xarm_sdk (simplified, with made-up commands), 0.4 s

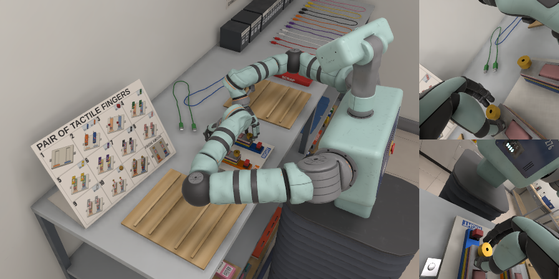R 390 -52 920, 0 0 -100, -87 50 0, 26, tips 12 20 105, 18 59 105, 4 59 106. L 472 52 919, 0 0 -100, -97 25 0, 34, tips 13 -16 104, 18 -62 105, 4 -63 105. Base. Camera 11 926 1847, 36 -64 -68, -87 -50 1
right.set_servo_cartesian([389.8, -51.5, 920.0, 179.9, 0.1, -119.8])
right.set_gripper_position(274)
right.move_thumb(12.4, 20.1, 104.8)
right.move_index(17.6, 58.7, 105.3)
right.move_middle(3.8, 58.7, 105.7)
left.set_servo_cartesian([472.5, 52.2, 919.5, 179.8, 0.0, -104.6])
left.set_gripper_position(354)
left.move_thumb(12.5, -16.3, 104.1)
left.move_index(17.7, -62.2, 105.3)
left.move_middle(3.6, -62.7, 105.0)
base.move(0.0, 0.0, 0.0)

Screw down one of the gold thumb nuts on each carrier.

right.set_servo_cartesian([389.7, -51.6, 919.6, 179.9, 0.0, -120.9])
right.set_gripper_position(153)
right.move_thumb(12.4, 26.1, 104.8)
right.move_index(17.6, 53.7, 105.3)
right.move_middle(3.8, 52.7, 105.7)
left.set_servo_cartesian([472.6, 52.0, 919.6, 179.8, 0.0, -104.6])
left.set_gripper_position(267)
left.move_thumb(12.5, -17.5, 104.1)
left.move_index(17.7, -59.8, 105.3)
left.move_middle(3.6, -61.4, 105.0)
base.move(0.0, 0.2, 0.0)
